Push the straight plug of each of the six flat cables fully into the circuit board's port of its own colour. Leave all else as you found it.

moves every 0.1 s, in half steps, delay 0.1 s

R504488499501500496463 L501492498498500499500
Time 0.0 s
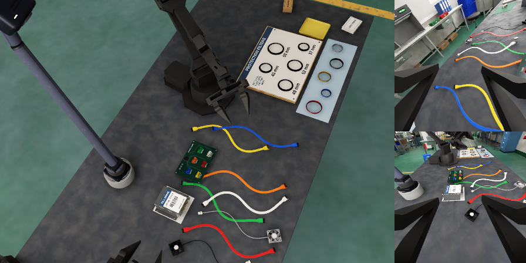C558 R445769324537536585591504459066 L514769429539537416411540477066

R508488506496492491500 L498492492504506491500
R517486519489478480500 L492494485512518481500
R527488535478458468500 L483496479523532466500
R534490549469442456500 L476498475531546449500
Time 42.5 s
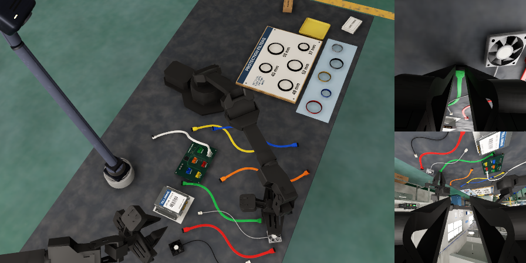C558 R456751335563556554436498577030 L527807355472596499498499400013

L536452557
L546448565492498494500
L548444563490496486500
L532440556491496469500
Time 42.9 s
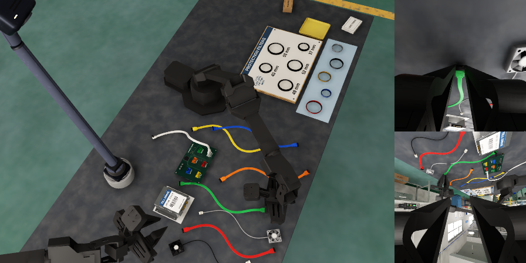C558 R456751335563556554436498577030 L533806366473596500498500400013

L513436546494496448500
L494426534493498426500
L477420524491502412500
L472420513490506414500
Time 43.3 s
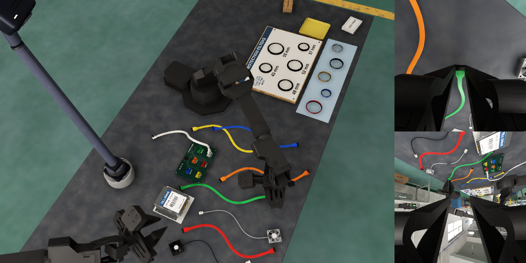C558 R456751335563556554436498577030 L534800374505600501503501400013

L477426507488508425500
L489438505489506443500
L496446501490506459500
hold
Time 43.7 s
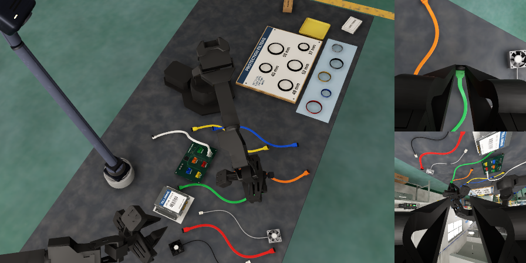C558 R456751335563556554436498577030 L530795375537593498501498400013

hold
L503466495492502494500
hold
hold
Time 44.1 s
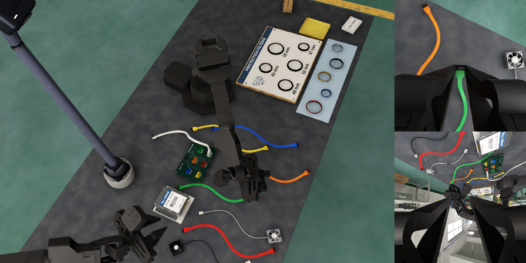C558 R456751335563556554436498577030 L530793376543590498499498400013

hold
R507472511490492486492 L490446492490500509500
R514460525479482474500 L475422490486498520500
R523438546465466457500 L452386489482500535500
R529424561454456445500 L431358486477500549500
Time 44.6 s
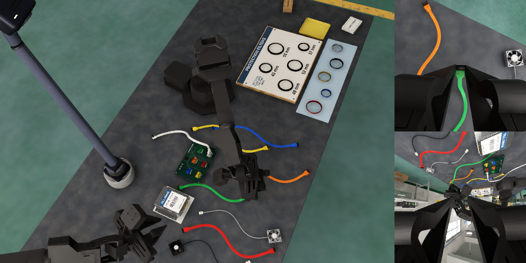C558 R457749336563556554432507573022 L528790376537593497499497400013

R530414567449450440500 L414340485474502555500
R531408569448448436500 L404332486471502560500
R531406569448448436500 L402328486472504562500
R529408569448448436500 L403326490472506562500
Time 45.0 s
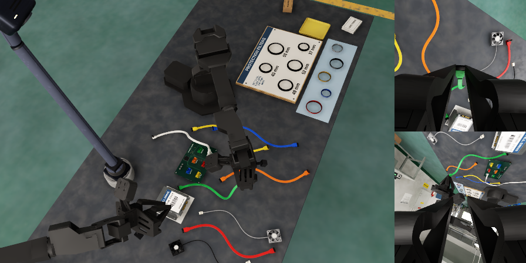C558 R461739347565551557424548543022 L514771374507599488501488401013

R527408570448448436500 L404326494474506562500
R525410570448450438500 L405330500474508564500
R526416568451454442500 L410340503478508565500
R529426563457458449500 L419352505483510566500
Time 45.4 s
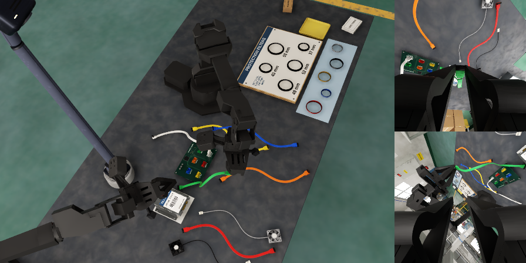C558 R466727358564547561439579502022 L499750373471593479504479402013

R540448556468468458500 L437368511485512559500
R548468548481478472500 L454392515487512550500
R550482539491490481500 L472420513490510537500
R544488531 L482440510491508525500
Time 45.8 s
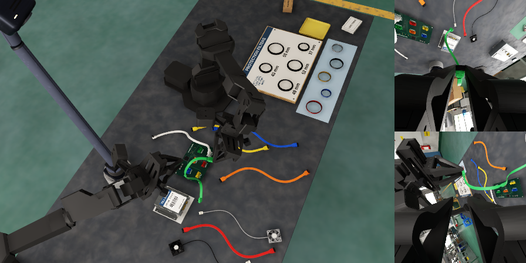C558 R472722366562546563458588477022 L489732374443578476506475403013

R532488523 L489458507493506514500
R524486515
R514482509504500493500
hold
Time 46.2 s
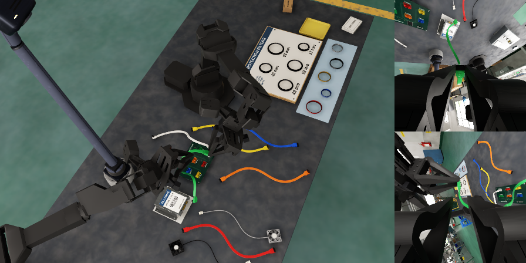C558 R477724370562546563460588475022 L488727375436573477505474404013

hold
hold
hold
hold
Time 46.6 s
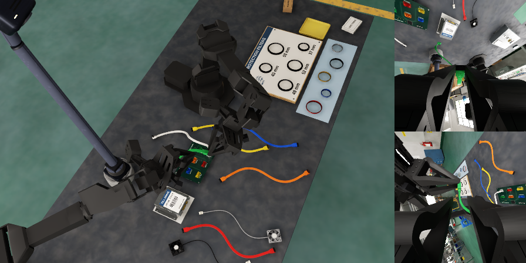C558 R478724370563545564461589476022 L487727375436573477505474404013

hold
hold
hold
hold
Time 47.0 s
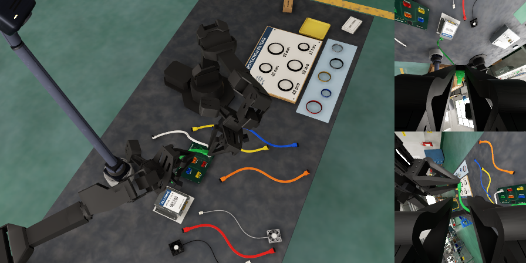C558 R478724370563545564461589476022 L487727375436573477505474404013

hold
hold
hold
hold
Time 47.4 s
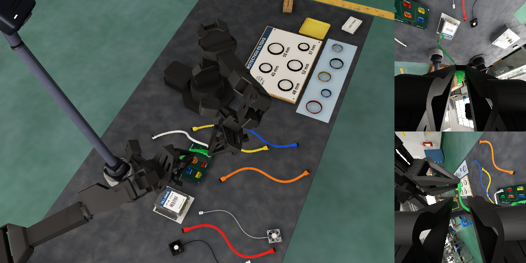C558 R478724370563545564461589476022 L487727375436573477505474404013

hold
hold
hold
hold
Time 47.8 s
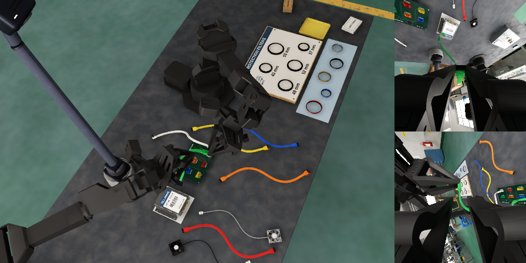C558 R478724370563545564461589476022 L487727375436573477505474404013

hold
hold
hold
hold
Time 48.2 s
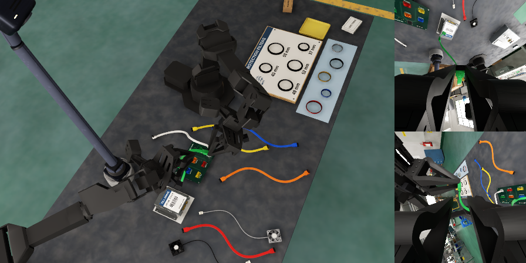C558 R478724370563545564461589476022 L488727375436573477505474404013

hold
hold
hold
hold
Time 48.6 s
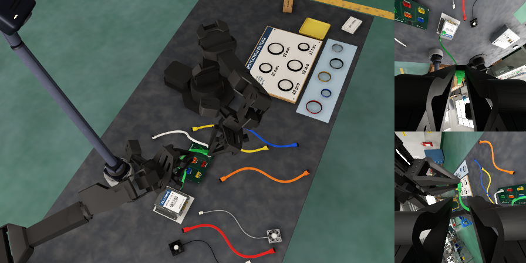C558 R478724370563545564461589476022 L488727375436573477505474404013

hold
hold
hold
hold
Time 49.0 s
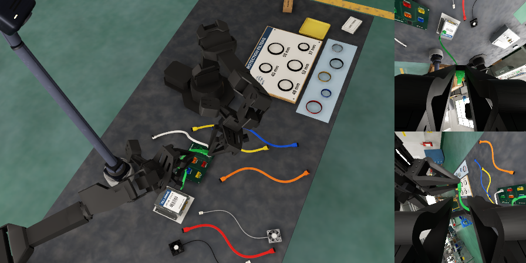C558 R478724370563545564461589476022 L488727375436573477505474404013

hold
hold
hold
hold
